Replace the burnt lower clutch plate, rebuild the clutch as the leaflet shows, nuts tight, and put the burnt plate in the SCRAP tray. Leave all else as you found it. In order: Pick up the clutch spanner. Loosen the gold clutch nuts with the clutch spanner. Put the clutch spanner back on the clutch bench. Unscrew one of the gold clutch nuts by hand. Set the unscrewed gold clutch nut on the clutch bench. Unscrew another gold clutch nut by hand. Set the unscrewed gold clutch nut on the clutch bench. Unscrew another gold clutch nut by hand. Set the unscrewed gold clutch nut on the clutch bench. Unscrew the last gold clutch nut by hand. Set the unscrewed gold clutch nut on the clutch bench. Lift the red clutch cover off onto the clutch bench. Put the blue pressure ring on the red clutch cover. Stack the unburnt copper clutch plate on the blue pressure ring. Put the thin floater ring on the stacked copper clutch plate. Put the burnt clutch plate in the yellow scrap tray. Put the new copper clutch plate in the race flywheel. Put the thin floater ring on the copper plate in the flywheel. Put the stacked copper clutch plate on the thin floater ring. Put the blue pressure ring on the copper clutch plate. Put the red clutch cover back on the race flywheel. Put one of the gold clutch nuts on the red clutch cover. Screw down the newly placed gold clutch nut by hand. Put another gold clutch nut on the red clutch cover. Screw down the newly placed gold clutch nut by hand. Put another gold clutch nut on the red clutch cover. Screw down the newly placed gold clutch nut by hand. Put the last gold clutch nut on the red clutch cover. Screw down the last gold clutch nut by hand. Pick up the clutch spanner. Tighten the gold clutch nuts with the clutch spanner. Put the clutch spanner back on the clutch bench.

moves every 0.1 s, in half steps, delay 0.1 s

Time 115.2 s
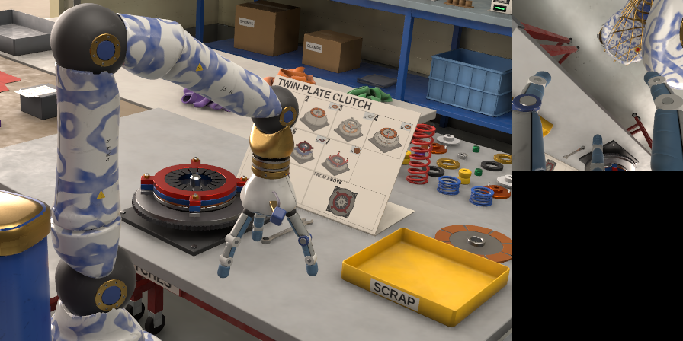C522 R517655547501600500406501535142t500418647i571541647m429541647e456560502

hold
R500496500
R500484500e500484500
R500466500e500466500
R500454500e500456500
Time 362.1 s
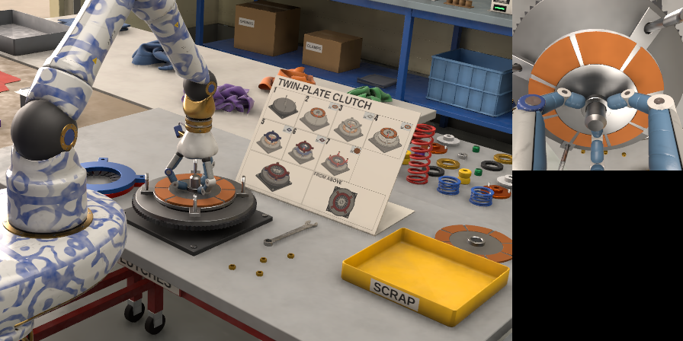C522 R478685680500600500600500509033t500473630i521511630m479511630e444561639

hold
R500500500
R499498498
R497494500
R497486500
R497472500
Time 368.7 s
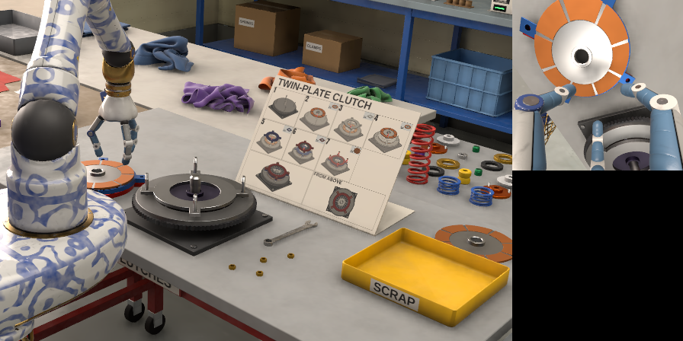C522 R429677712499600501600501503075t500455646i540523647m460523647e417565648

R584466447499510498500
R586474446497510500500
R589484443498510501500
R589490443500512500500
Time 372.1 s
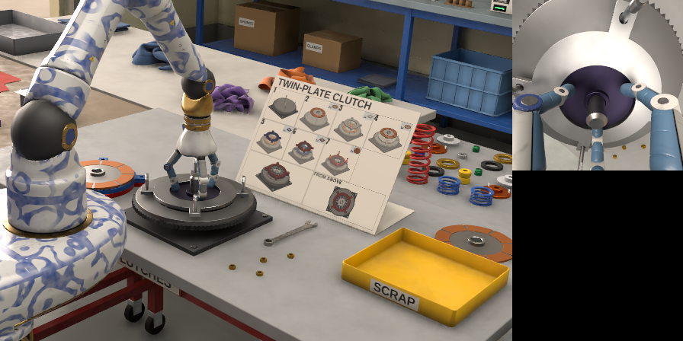C522 R478684680501600500599499483076t500454646i540523646m460523646e441561639

Rt500479499i520512500m479513500
R497524500t500480499i521513500m479513500
R497524500t500479498i522514499m478514499
Rt500478498i524516498m476515498
R497524500t500476497i526517497m474517497
Rt500474497i528519496m472518496
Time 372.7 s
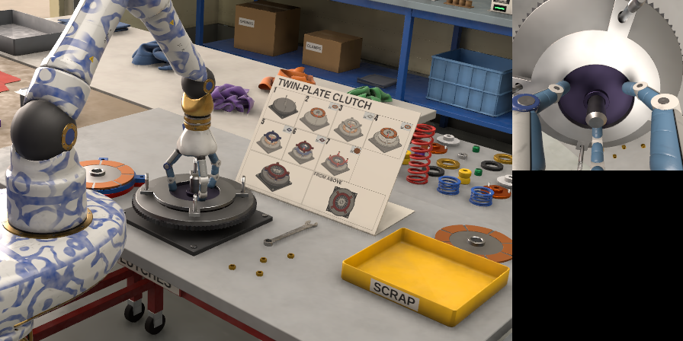C522 R478684680502600500599498483086t500447647i543524647m456525647e441561640

Rt500473496i530520495m470519495
Rt500471495i532521494m468520494
R497524500t500469495i534522493m466521493
Rt500468494i536523492m465522492
Rt500467493i537524491m463523490
Rt500465492i538524489m462524489
Rt500464492i539525489m461525488
Rt500463491i541526487m459525487
Rt500462491i542527486m458526486
Rt500461490i543527485m457527485
Ri544528484m456527484
Ri545529484m455528484
Rt500460491i546529483m455528483
hold
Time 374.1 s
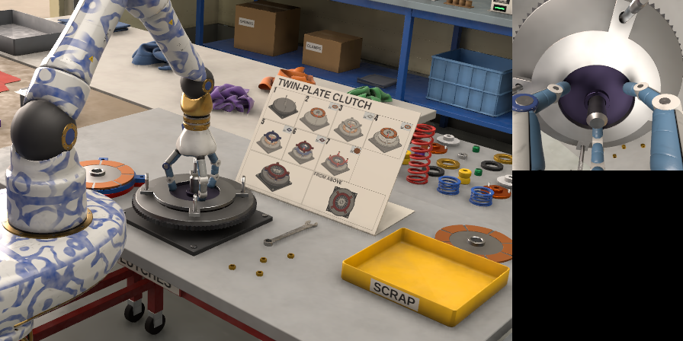C522 R478684680502600500599498483086t500447646i543525647m456525647e441561640

hold
Ri546528484
R500524500
Rt500459491
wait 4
Rt500459491
hold
Rt500458491
hold
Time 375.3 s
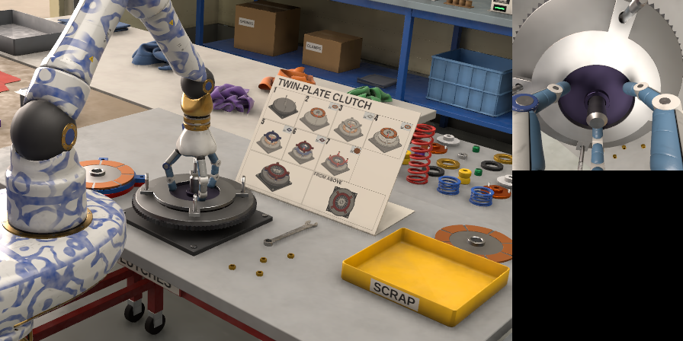C522 R478684680502600500599498483086t500447646i543525647m456525646e441561640

Rt500458490
hold
Rt500458490
Ri545529484
Rt500457490
hold
hold
Rt500457489
Rt500456489
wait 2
Ri545530484
Rt500455489
hold
Rt500455488
hold
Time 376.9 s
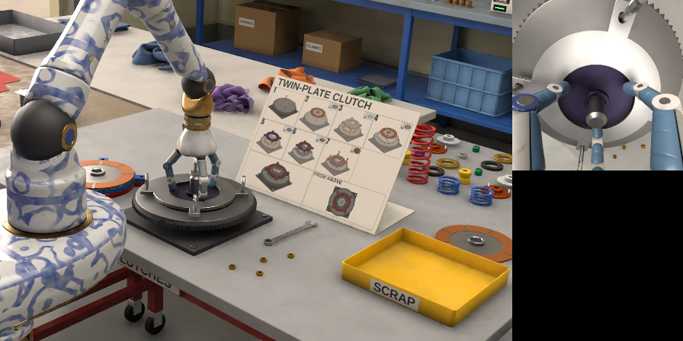C522 R478684680501600501599499483086t500447647i543525647m456525646e441561639

Rm455529484
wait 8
R501504502498500501500
R498504501
R497498500500500503500
R497492500i545531484
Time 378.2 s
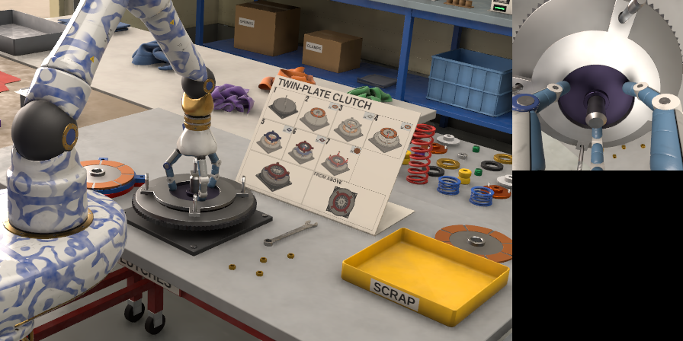C522 R478684680501600500599499483087t500447647i543525647m456525647e441561639

R497482500
R499472498
R500460500i544531483m456529484
R500452500m456530484
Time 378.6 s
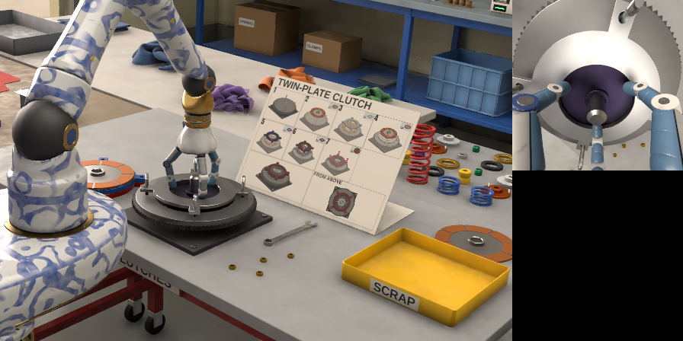C522 R478682680501600500599499483087t500447647i544525647m456525647e440560638

R500448500
R500448500
R500454500
R500462500
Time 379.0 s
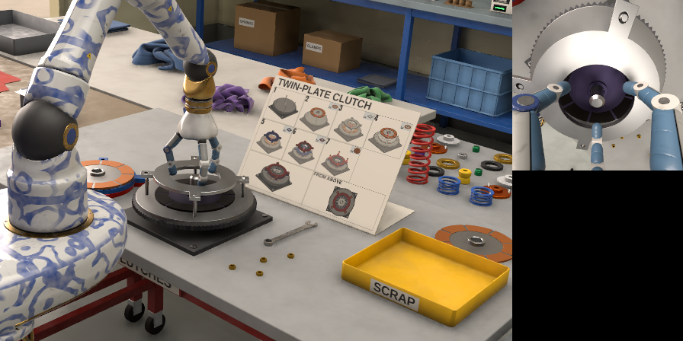C522 R478673680500600500599500483087t500447647i544525647m455525647e438555634

R500476500
Ri543532483
Rm457531483
hold
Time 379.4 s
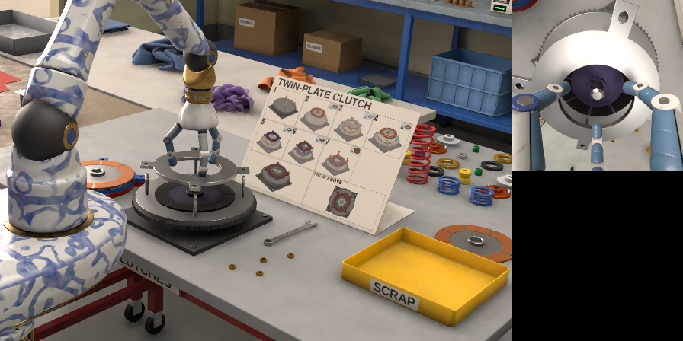C522 R478669680500600500599500483087t500447647i544525647m455525647e437554632

hold
hold
Rm457532483
hold
hold
Ri543533483
Rm458532483
hold
Rt500454488
Ri542533483
Rm458533483
hold
hold
hold
hold
hold
Ri542533483
hold
hold
hold
hold
hold
Ri542534483
hold
hold
Rm458533483
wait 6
R484492509
R466492519
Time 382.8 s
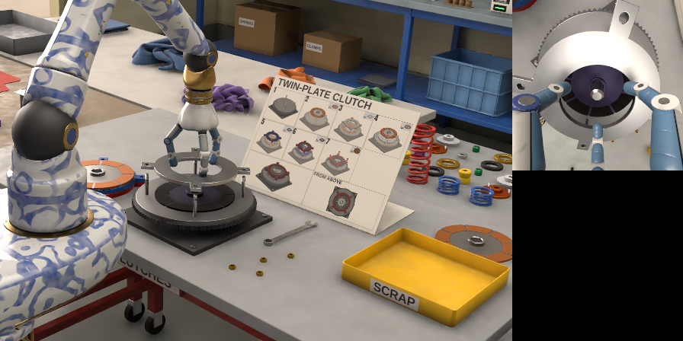C522 R478669680500600500599500483087t500448647i545525647m456526647e437554632

R443492535
R428492545499500498500
R416492553
R410492555
